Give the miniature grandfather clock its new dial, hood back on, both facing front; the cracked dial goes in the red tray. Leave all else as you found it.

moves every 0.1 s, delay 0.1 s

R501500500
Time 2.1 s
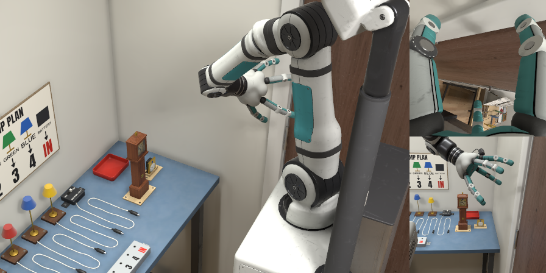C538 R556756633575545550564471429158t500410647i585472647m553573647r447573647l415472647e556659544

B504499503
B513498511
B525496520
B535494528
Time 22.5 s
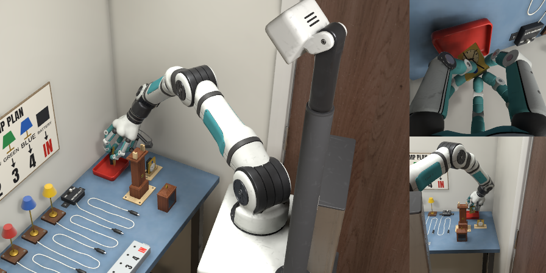C538 R426854685447584489416446499016t500483642i528493646m509513642r492513641l474493646e500743618

hold
hold
R500499499
Rt500500499
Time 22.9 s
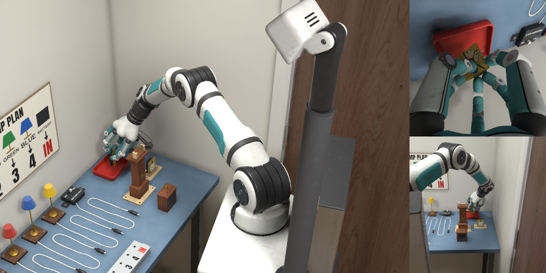C538 R426855685447584489416446500016t500483643i528493646m509513642r492513641l474493646e500743619

hold
R502500498501500502500
R502501498502500503500m500497499r500497499
R502502499503500503500
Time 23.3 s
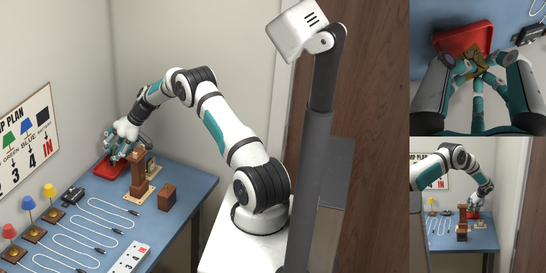C538 R426856685445583490416445499016t500483642i528493646m509513642r492513641l474493646e500743619

R502504499502500503500
R501509498501500502500m499497498r501497498
R501513499
R500512499
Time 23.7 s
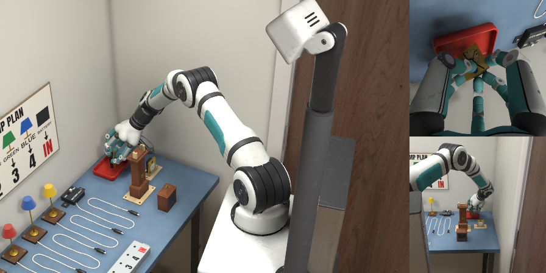C538 R427859685443582492418442498016t500483642i528493646m509513642r492513641l474493646e500744619

R501508499r501497499
R501503498
hold
hold
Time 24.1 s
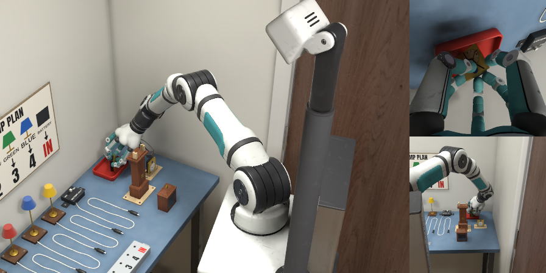C538 R427862685443581492418442498016t500483642i528493646m509513642r492513641l474493646e500747620

Rl515503493
Rt500495502i489501496m503502501r497502501l509501496
R500499499t500485504i500498499m509511504r490511504l498498499
Rt500480504i508495500m514517505r486518505l490495500
Rt500483503i509495500m512516504r487517504l490495500
Ri509496501l490495501
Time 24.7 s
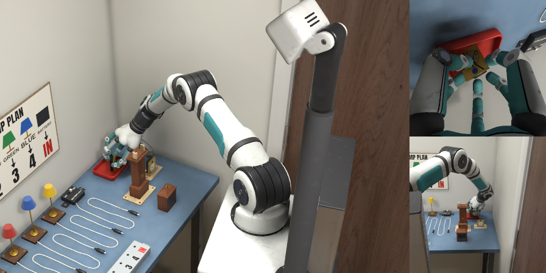C538 R427862685443582492418442498039t500470645i530491646m516521645r485521644l471491646e500747620

Ri504498501l496498501
Rr499501500l499500500
hold
Ri499501500
R501498498
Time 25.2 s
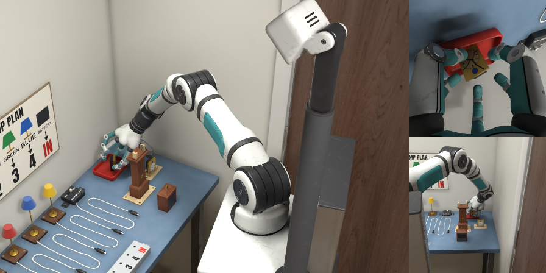C538 R426862685443582492418442498062t500461647i538487647m523531647r477532646l463488646e500747620

hold
R501498499
hold
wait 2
R500491499
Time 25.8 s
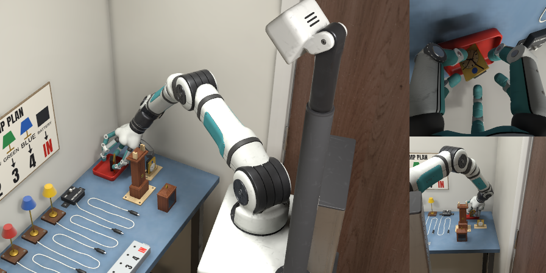C538 R427862685443582492418442498062t500461647i537488647m523531647r477532646l463488646e500747620

R501482499
R503473498500503500500
R508468499500507500500
R522473502499512500500
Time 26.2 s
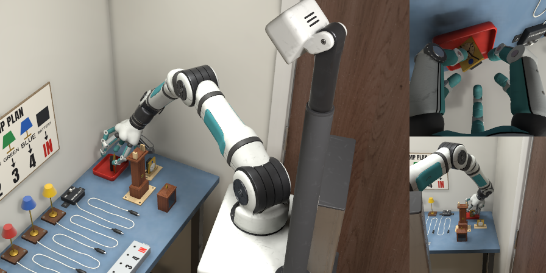C538 R427856685442582493418442499062t500461647i537488647m523531647r477532646l463488646e501741618

R537483504499515499500
R545491502499515499500
R547496499499514499500
R548499493498514499500
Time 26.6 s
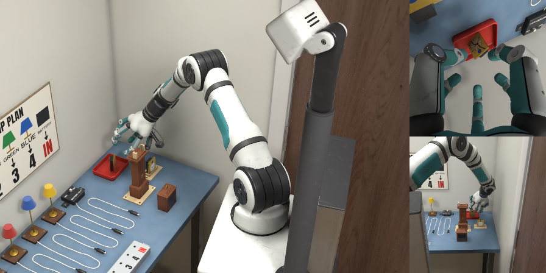C538 R441847687443582504420443516062t500461647i537488647m523531647r477532646l463488646e508727616

R546499488498514499500
R541499486499513499500
R534501486500511499500
R523502489500507499500
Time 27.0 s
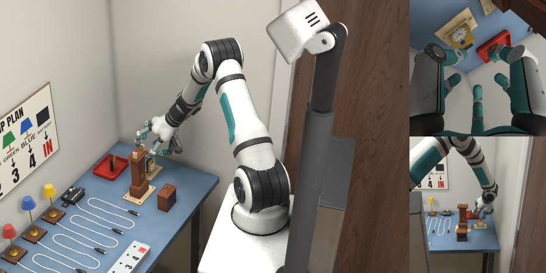C538 R461847683445583514424444534062t500461647i537488647m523531647r477532646l463488646e516717613

R513503493499505499500
R506502496
R503501498500501500500
hold
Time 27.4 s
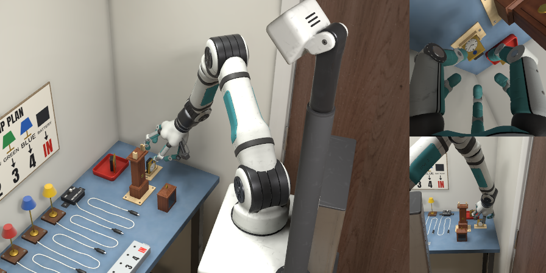C538 R468849680448583518427445541062t500461647i537488647m523531647r477532646l463488646e519714612

hold
hold
R496505500t500503500i498500499m498498500r502498500l503501500
R492512502t500503499i495501498m497497499r502497499l503501499
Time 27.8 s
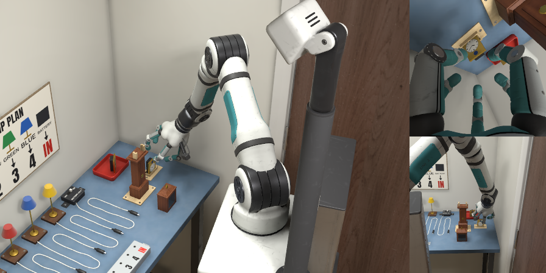C538 R468849680447583518427445541062t500461647i537488647m523531647r477532646l463488646e519714612

R487520503t500506498i490503497m494492497r505493498l508503498
R484524504t500502500i498501500m499498500r501499500l501500500
R487521503t500504501i497501501m498497501r502498501l503501501
R492514502t500506502i496501502m498497502r502497502l504501502
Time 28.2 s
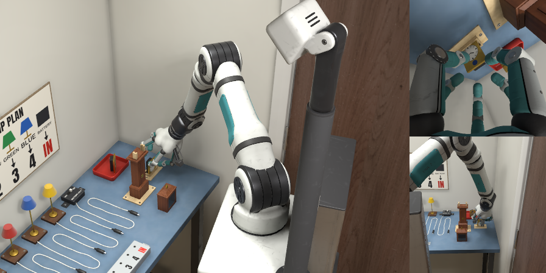C538 R462859682448583518427445541051t500466646i531490645m519527645r480527645l468490645e515722616

R496506501t500510501i492503501m495493501r505493501l509503501
Rt500511500i489503500m493491500r506491500l511503500
Rt500511500i500500499m493490500r507490500l503501500
Rt500506500i500499499m496495500r505493500l500499499
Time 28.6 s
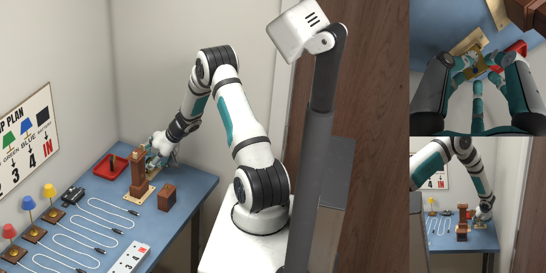C538 R460862683447583518427445541033t500476647i528492648m514520647r485521647l472492648e513725617

Rt500505499m497495499
Ri494501498m498497498r502498498l507501497
Rt500505497i489503496m495494496r504494496l512504496
Rt500508495i483505493m493490493r507490493l517505493
